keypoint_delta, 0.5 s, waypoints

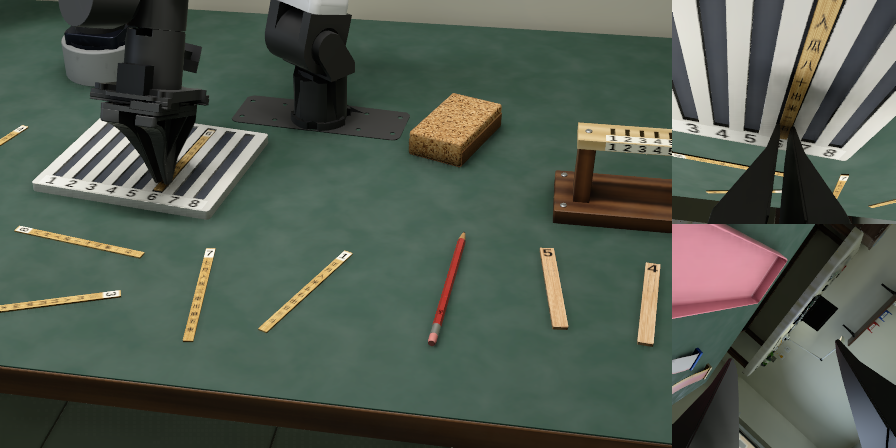R -667 454 1105, -16 38 -91, 68 -63 -38, 75. L -184 568 982, -12 92 -37, 96 1 -29, 8. Camera 591, -1 54 84, 100 1 0

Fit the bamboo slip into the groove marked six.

L500499501514501496485500505
